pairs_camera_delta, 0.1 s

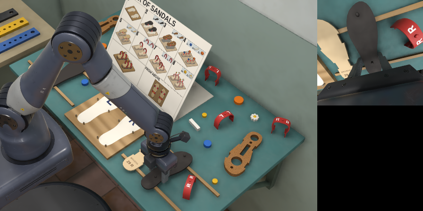R 0 207 1362, -1 67 75, 67 56 -49, 46. Base. Camera 1176, 0 -67 -75

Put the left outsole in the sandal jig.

position x=+0 y=-6 z=-6 rotation rx=+0.0 ry=+0.0 rz=+0.0 grip=-4 | base forward=+0 left=+0 turn_left=+0.0
